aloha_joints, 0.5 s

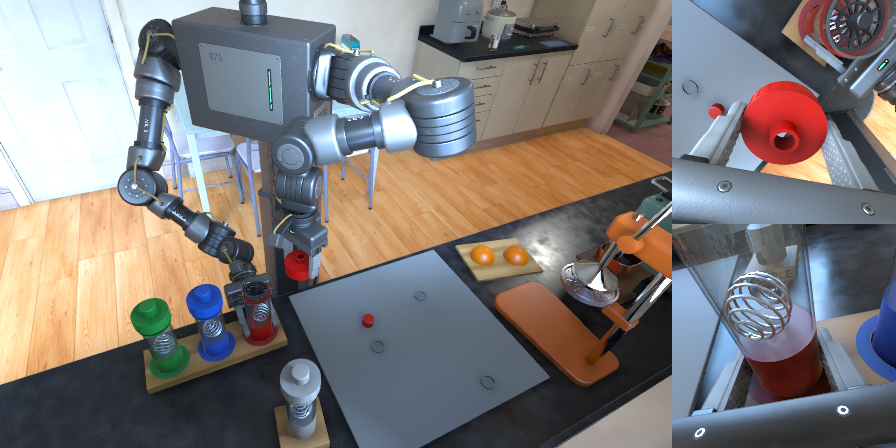R joints 41 -1 -108 75 34 -33 -129, 479 198 42, 66 67 -34, 71 -70 0, 56. L joints 107 42 -116 130 -71 1 153, 410 275 224, 0 0 -100, -38 -92 0, 68. Torso joints 934. Base. Camera 945 514 835, -73 -22 -65, -34 94 5
[1.870, 0.727, -2.020, 2.275, -1.243, 0.016, 2.676, 0.62, 0.719, -0.024, -1.892, 1.311, 0.588, -0.578, -2.250, 0.51, 0.934, 0.000, 0.000, 0.000]

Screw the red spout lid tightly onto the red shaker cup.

[1.833, 0.503, -1.954, 1.998, -1.249, 0.109, 2.805, 0.56, 0.720, -0.025, -1.893, 1.309, 0.588, -0.578, -2.252, 0.42, 0.934, 0.000, 0.000, 0.000]
